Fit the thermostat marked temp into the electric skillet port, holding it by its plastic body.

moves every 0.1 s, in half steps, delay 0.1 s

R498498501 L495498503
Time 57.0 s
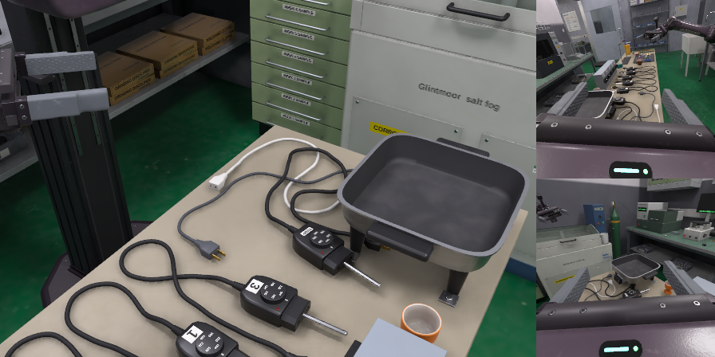C536 R455565386593507535536492407110e342577421 L540559517462507408411525538110e493553625

R508508504501504502500
R522522512502508506500
R535534520503512512500
R543540522504518517495
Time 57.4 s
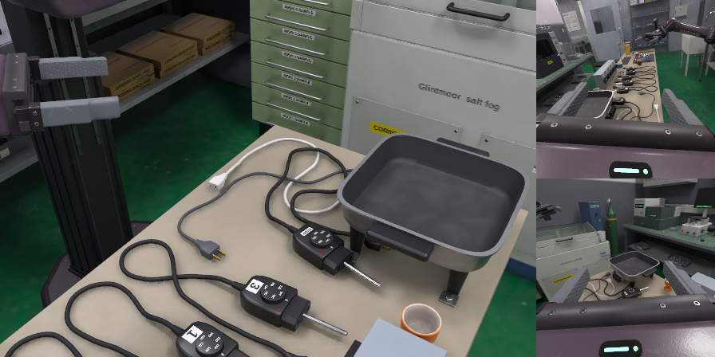C536 R459568388594510532532494406110e342578421 L540559517462507408411525538110e493553625

R546544522506522520500
R543544522506524523492
R542542523507526524500
R540540521507526524489
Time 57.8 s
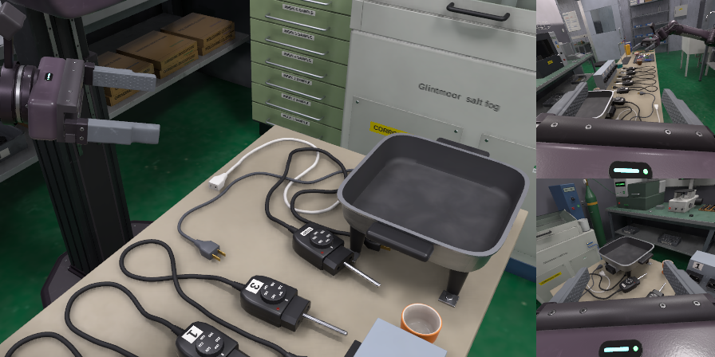C536 R469578392596524517517502401103e343582423 L540559517462507408411525538110e493553625

R537538519506524523500
R535536520506524523497
R535534520508526523500
R532534519508526523500
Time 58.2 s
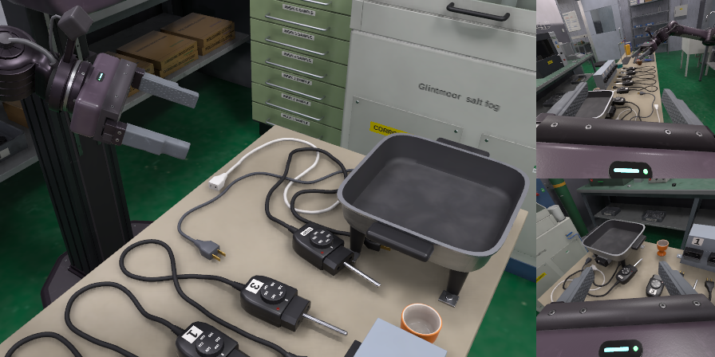C536 R478586397591541501497509400096e346581420 L540559517462507408411525538110e493553625

R529534519506524523500e547492469
R529532519506524523495
R529532519506526523500
R529532522507526524497
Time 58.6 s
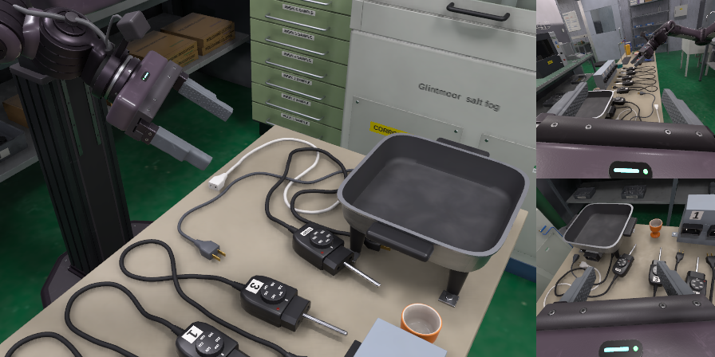C536 R486594401582556486476512404091e356579413 L540559517462507408411525538110e493553625

R529532522508524523500
R532532522508524523497
R532534522507524524500e614508494
R533534524506524523497e610486492
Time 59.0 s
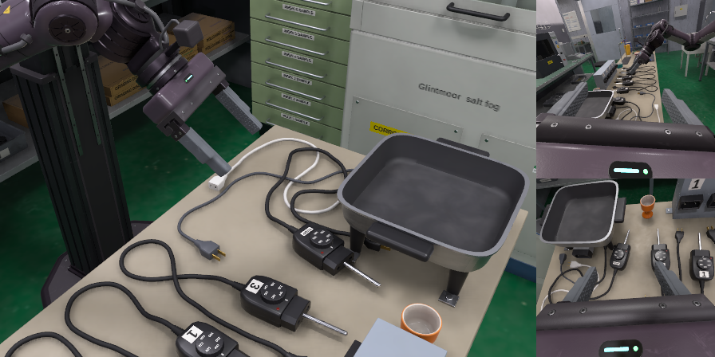C536 R493602405566571476456511411085e377583410 L540559517462507408411525538110e493553625

R533536524506524523500e604472493
R533536524507522522500e598446488 L494498502
R534542523507522522500e591424485
R538552518506524523500e599426501
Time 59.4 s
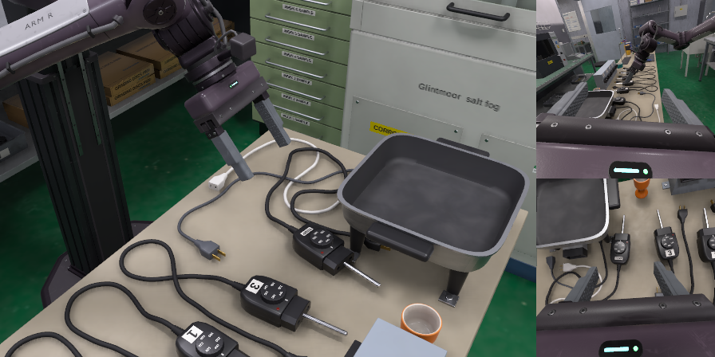C536 R501610411549582470440506420082e399576408 L540559517462507408411525538110e493553625

R540560514506522520500e593446517
R538562506503514512500e567468521
R531554499502506506500e540490517
R519542492
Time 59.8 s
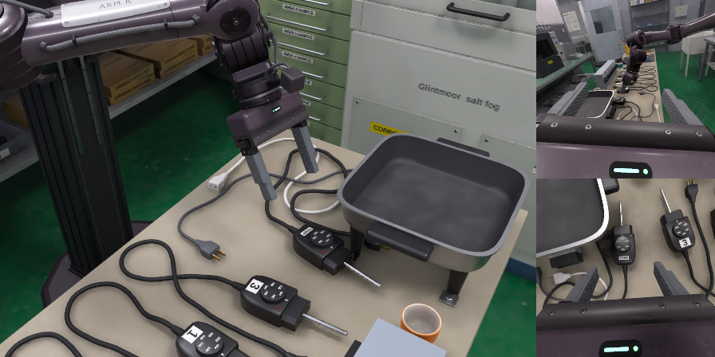C536 R511624412533588466429500429082e417564410 L541559517462507408411525538110e493553625

R510528493
R502514496
hold
hold
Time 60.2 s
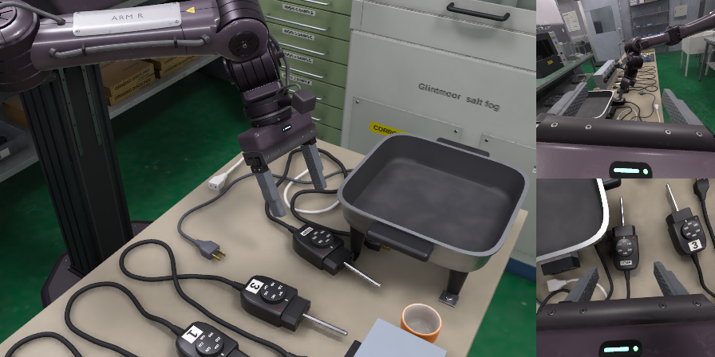C536 R513629411533588467429500429082e419565411 L540559517462507408411525538110e493554625

hold
hold
hold
R494496502
hold
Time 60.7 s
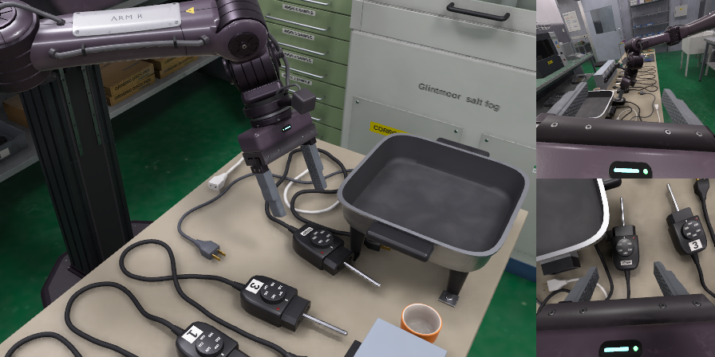C536 R513629411533588467429500429082e419565411 L540559517462507408411525538110e493554625

hold
hold
R504520492500500500496
R513540484500500500493
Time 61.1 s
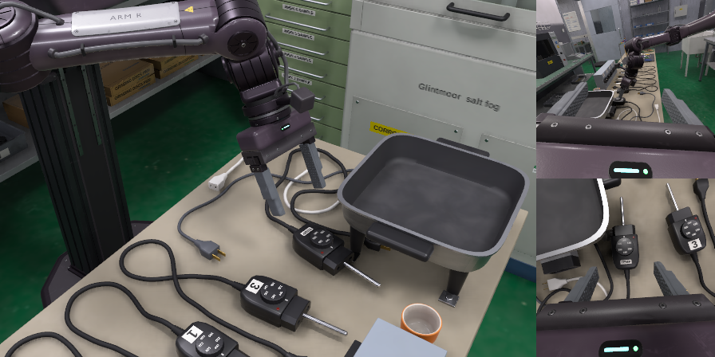C536 R513629411533588467429500429082e419565411 L540559517462507408411525538110e493554625

R519556478
R521560474499500498491
R516552477
R513538484
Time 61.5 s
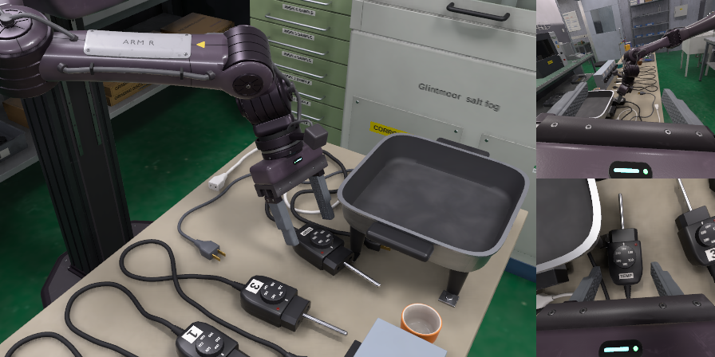C536 R518642406533588467429500429073e421569413 L541559517462507408411525538110e493554625

R508526490
R503518493
hold
hold
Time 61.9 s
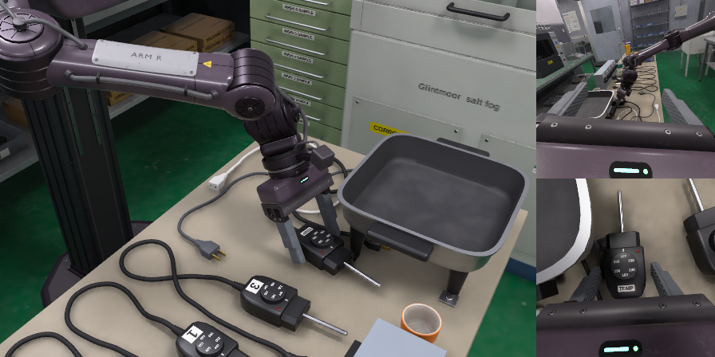C536 R520647404533588466429500429073e423570415 L540559517462507408411525538110e493554625

hold
R497498499500500500469
hold
hold
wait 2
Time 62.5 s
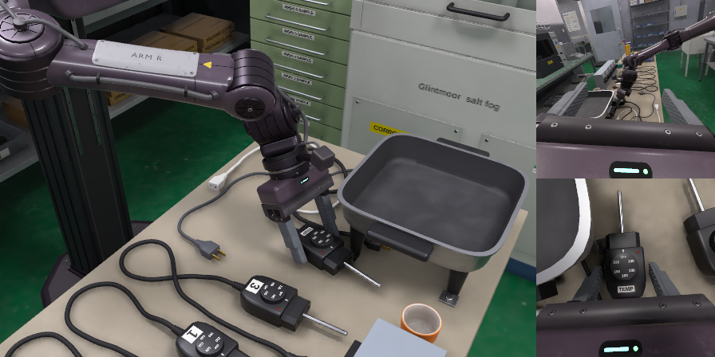C536 R520647404533588466429500429060e423570415 L540559517462507408411525538110e493554625

hold
hold
hold
R484484501
R471466503
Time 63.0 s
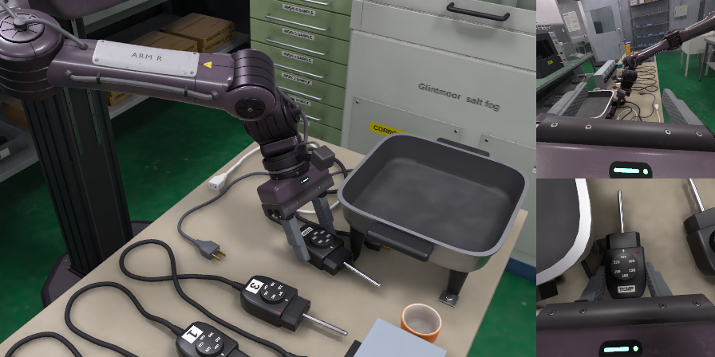C536 R520647404533588466429499429054e423570415 L540559517462507408411525538110e493554625

R460446508
R453432512
R452420518
R454414528500498500500
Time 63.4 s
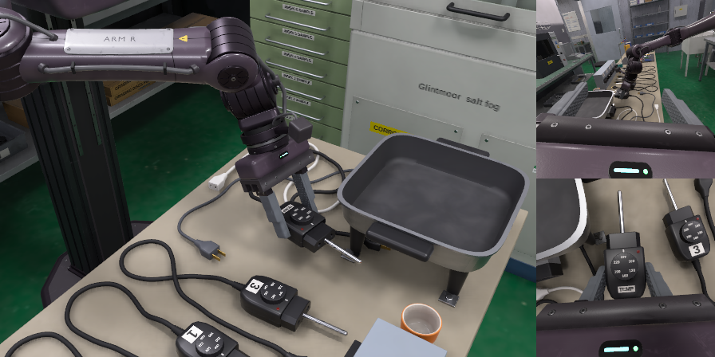C536 R511635406534588466429500429054e416568410 L540559517462507408411525538110e493554625

R463414546500494500500e496452483
R472420562501490502500e510432486
R484434578501486502500e524430496
R493450591501486502500e538426506
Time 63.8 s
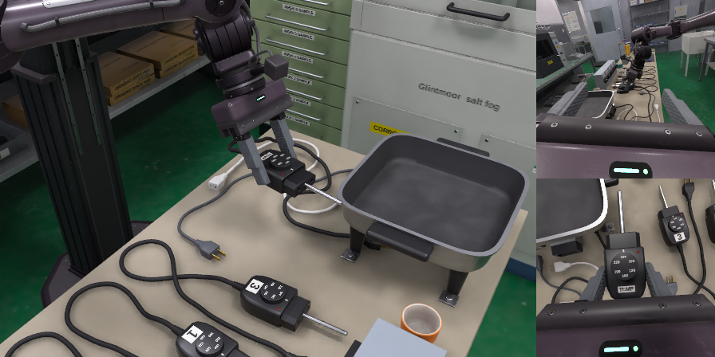C536 R504617417536588468433500425054e413558406 L540559517462507408411525538110e493553625

R502464597501486502500e548432518
R509474600501486502500e555436528
R511486592502488499500e553440532
R509496575500492500500e548452536
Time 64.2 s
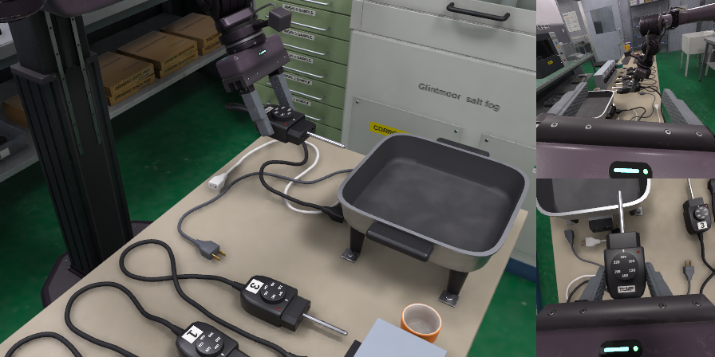C536 R506610439538588472442500419054e423543410 L540559517462507408411525538110e493553625

R508498555e538464532
R506496537e527468526
R501498519e514484514
R497498507e502494503
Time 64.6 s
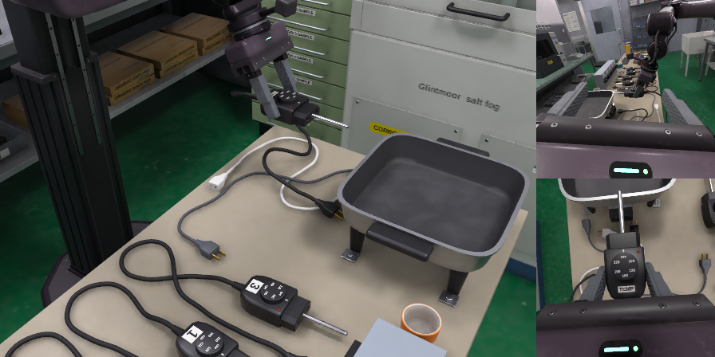C536 R508610450539588473444500417054e431534416 L540559517462507408411525538110e493553625

hold
hold
hold
hold
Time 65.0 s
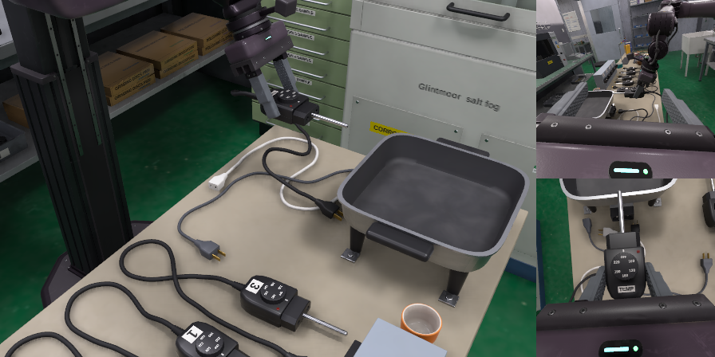C536 R508611450539588473444500417054e432533417 L540559517462507408411525538110e493553625

hold
hold
R494516502e505500504
R492538503e506498506
R492556503502498499500e508512504
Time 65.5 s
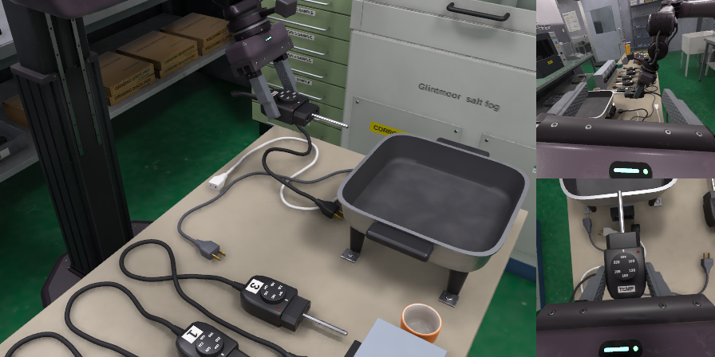C536 R508612450539588473444500417054e432533417 L540559517462507408411525538110e493553625

R492568503e509528503
R494572502
R496570501
R499564498e508548504 Le502498499
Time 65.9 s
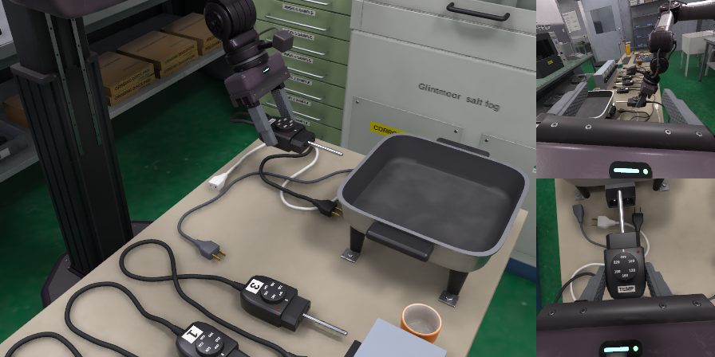C536 R507627451539588474444500417054e433538418 L540559517462507408411525538110e493553625

R504554495e505542504
R511538491e506530506 Le502500499
R516522487
R520508487
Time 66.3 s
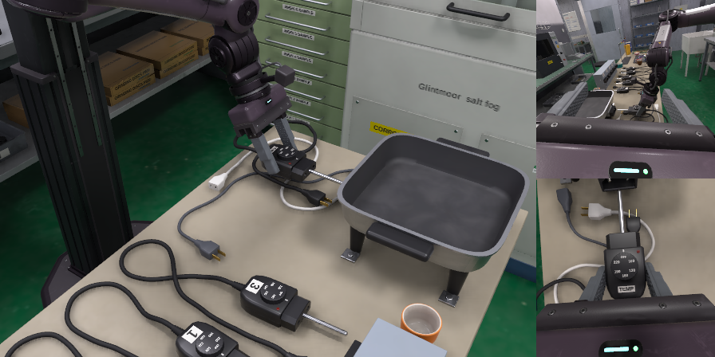C536 R509639450539588474444500417054e435546418 L540559517462507408411525538110e493554625

R519504485
R522496486
R521496484
R521496484
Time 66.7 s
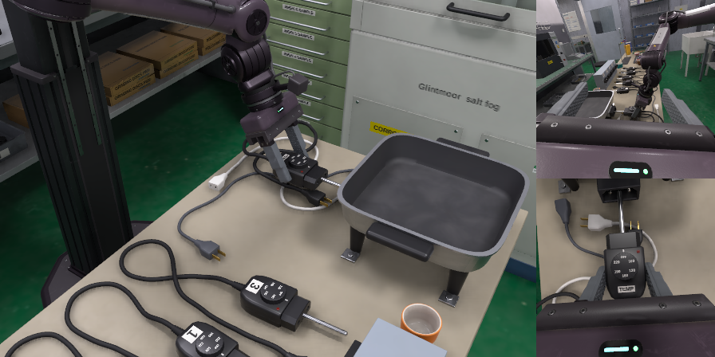C536 R514641446539588474444500417054e435547419 L540559517462507408411525538110e493553625

R519496485
R511498491
R502498496
hold
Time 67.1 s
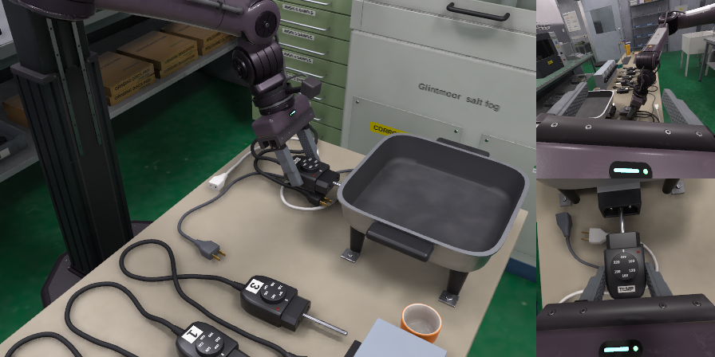C536 R518640443539588474444500417054e436547420 L540559517462507408411525538110e493553625

hold
R509496492
R522498483
R527498479
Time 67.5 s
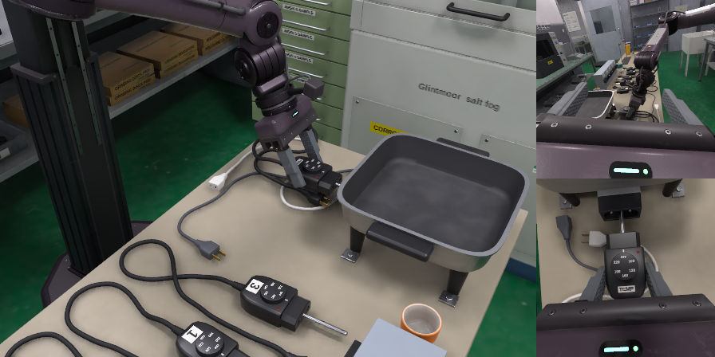C536 R520640442539588474444500417054e437547421 L540559517462507408411525538110e493553625

R527498479
R531498477
R536498474
R545496467
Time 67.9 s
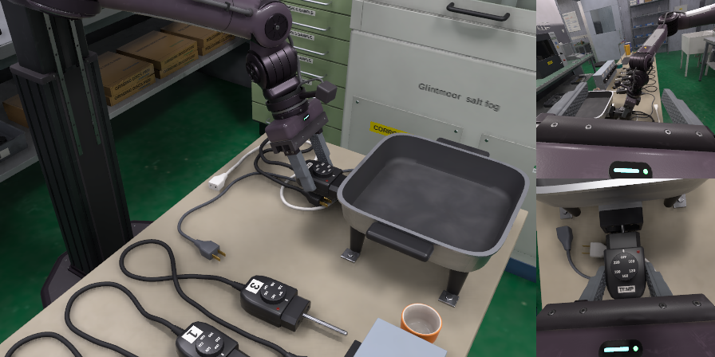C536 R524640439538589474444500417054e438548423 L539559517462507408411526538110e493553625

R545498467
R539498472
R531498477
hold
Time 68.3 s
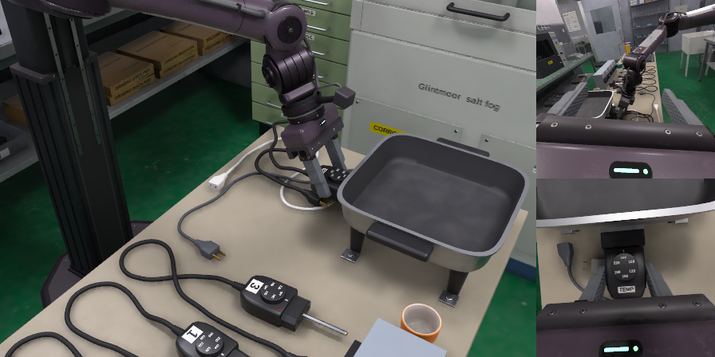C536 R529641436537589475444500417054e441549426 L540559517462507408411525538110e493553624

R522496483
hold
hold
R512496489
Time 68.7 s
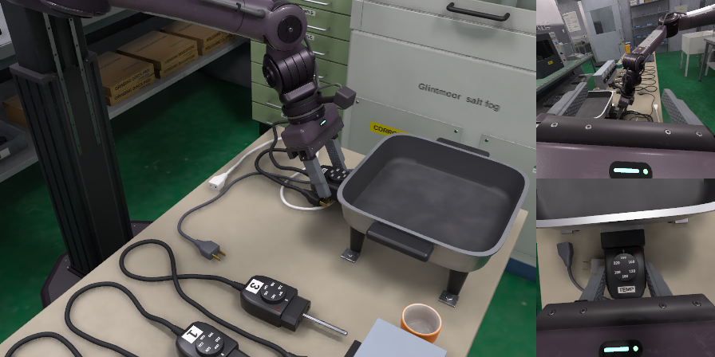C536 R529641436537589475444500417054e441549426 L539559518462507408411525538110e493553624

R502496496
R497496499
R492496503
hold
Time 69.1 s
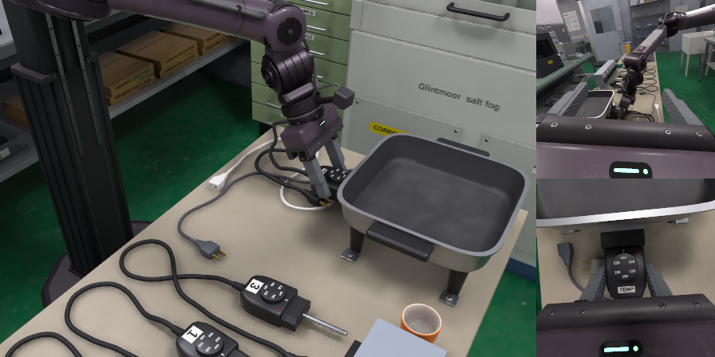C536 R529641436538589475444500417054e440549424 L541559517462507408411525538110e493553624

hold
R494496502498500497510
R497496499498500497512
hold
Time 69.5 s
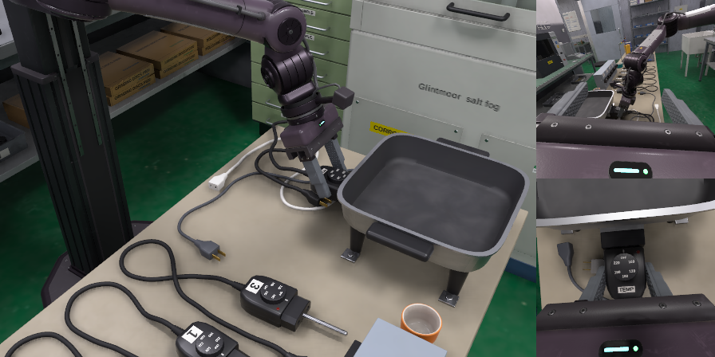C536 R529641436538589474444500417054e440548424 L541559517462507408411525539110e493553625

hold
hold
R497496499499500498508
R491480504e501488502
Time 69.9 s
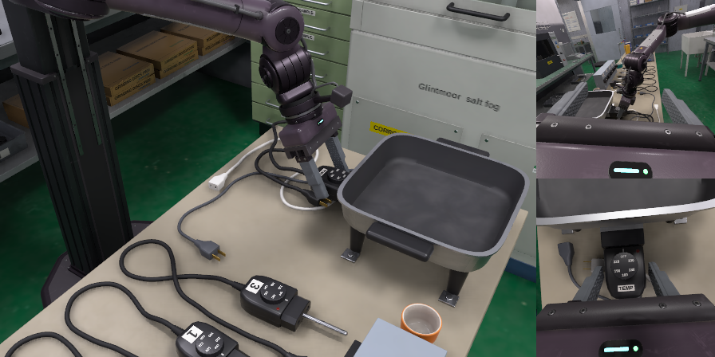C536 R529640436539588474444500417073e440548424 L540559517462507408411525539110e493553625

R482460512500500500514e497474495
R469440518
R458424523500502500506
R454416528
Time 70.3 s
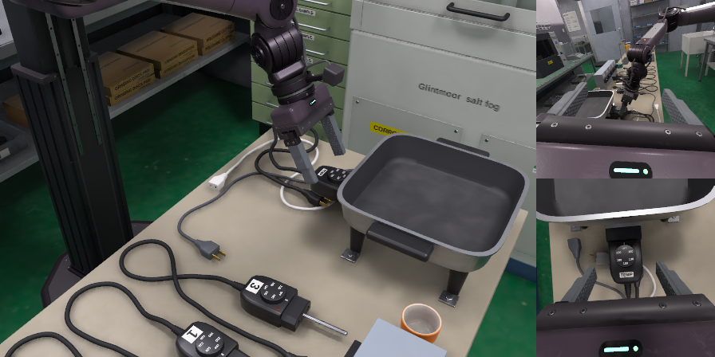C536 R525630439539588474444500417094e438543422 L541559517462507408411525538110e493553625

R452418529500500500500
R459434525
R469454518
R482476509
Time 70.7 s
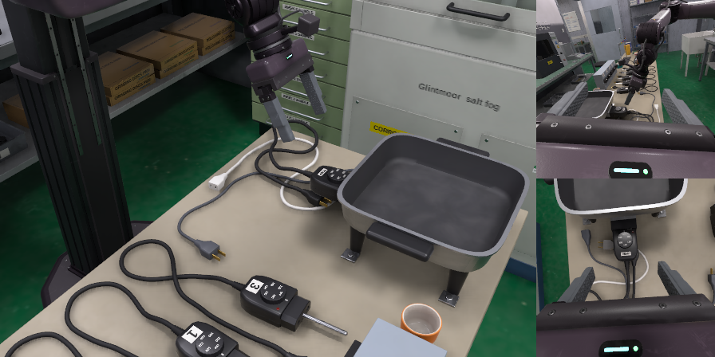C536 R516615445540588474444500417094e433535418 L540559517462507408411525538110e493553625

hold
hold
hold
hold
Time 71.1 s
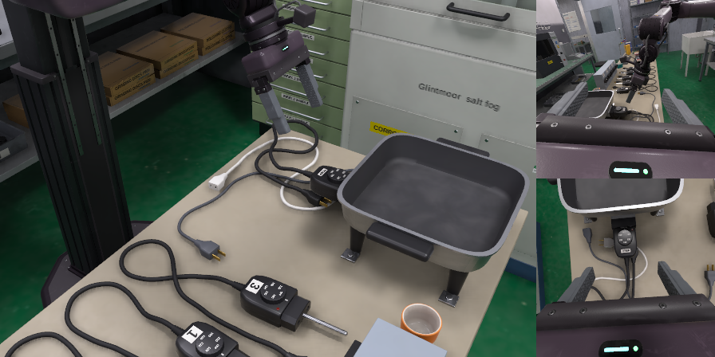C536 R515613446539588474444500417094e433533418 L540559517462507408411525538110e493553625

hold
hold
hold
hold
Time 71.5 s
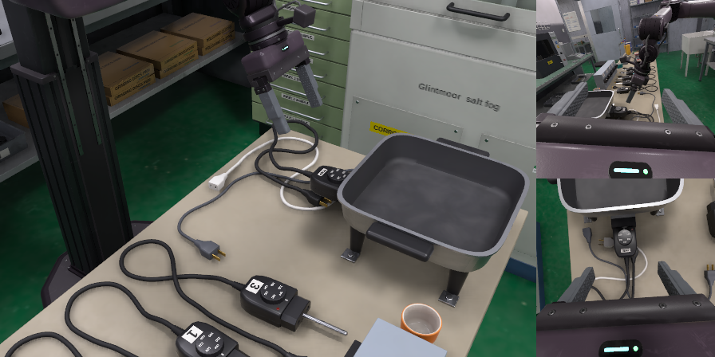C536 R515613446539588474444500417094e433533418 L540559517462507408411525538110e493553625

hold
hold
hold
hold
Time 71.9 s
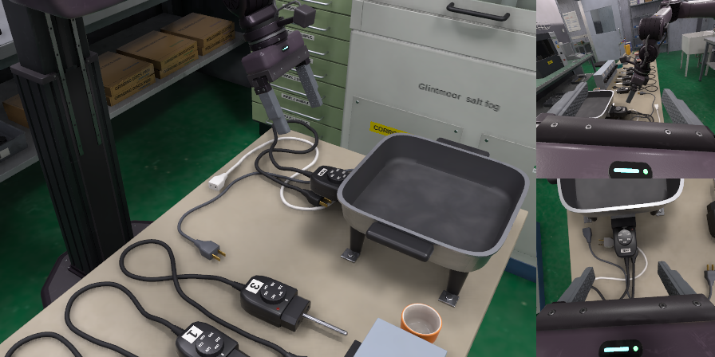C536 R515613446539588474444500417094e433533418 L540559517462507408411525538110e493553625

done
